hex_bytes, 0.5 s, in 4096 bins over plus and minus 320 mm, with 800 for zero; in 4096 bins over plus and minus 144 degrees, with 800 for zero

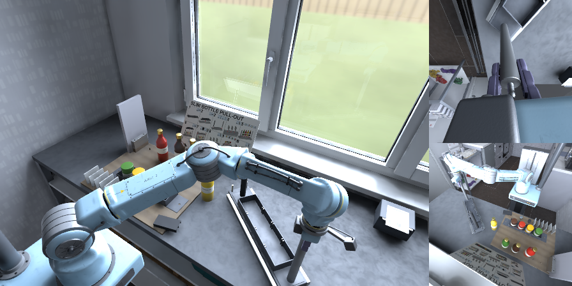R 260 638 404, 0 100 0, 34 0 94, 26. Base. Camera 886, 1 58 81, 100 -1 0

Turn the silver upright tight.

8378127F97FB7F9A6AFFF800800800
